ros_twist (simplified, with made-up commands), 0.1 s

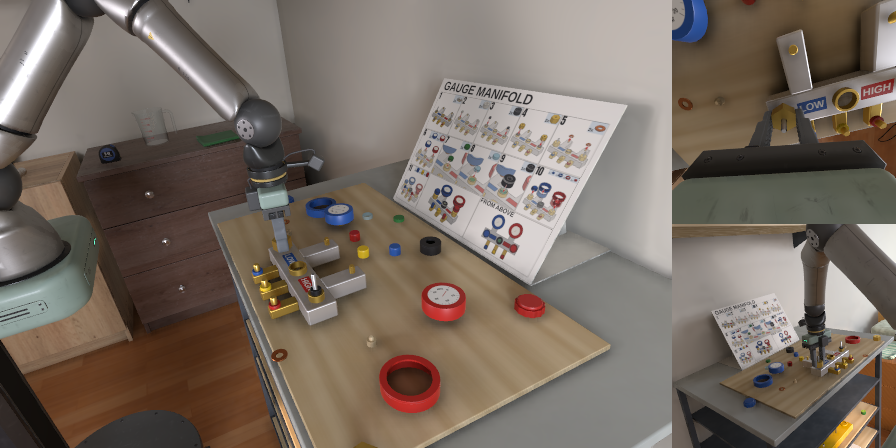R 496 -184 59, 0 0 -100, -20 -98 0, 31. Camera 349 -864 439, 32 83 -46, 91 -41 -11

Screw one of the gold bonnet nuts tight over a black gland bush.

twist: {linear: {x: -0.001, y: -0.001, z: 0.000}, angular: {x: 0.05, y: -0.07, z: -2.03}}
gripper: {position: 0.021}
